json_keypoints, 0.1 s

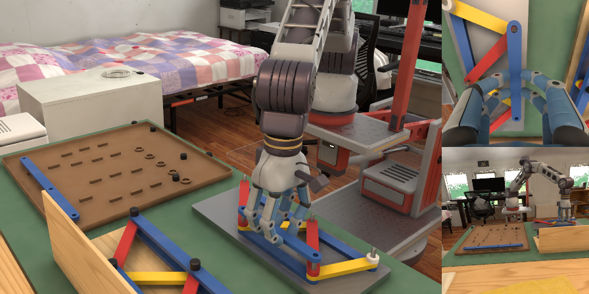R 915 374 68, 0 0 -100, 100 1 0, 14, tips 18 -15 146, 18 16 147, -18 16 146, -18 -15 146. Base. Camera 1381 802 508, -57 -71 -42, -78 62 1
{"arm": {"points": [914.9, 373.9, 188.4, 897.5, 374.4, 68.5, 931.9, 374.5, 68.4], "thumb": [18.5, -14.8, 146.4], "index": [18.4, 15.6, 146.7], "middle": [-18.4, 15.8, 146.2], "ring": [-18.4, -15.1, 146.0]}, "base": [0.0, 0.0, 0.000]}

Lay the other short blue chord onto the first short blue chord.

{"arm": {"points": [914.4, 374.3, 182.4, 904.0, 374.8, 62.4, 924.4, 374.9, 62.4], "thumb": [18.5, -2.0, 140.8], "index": [18.4, -3.4, 138.7], "middle": [-18.4, 0.2, 139.8], "ring": [-18.4, -0.9, 140.8]}}
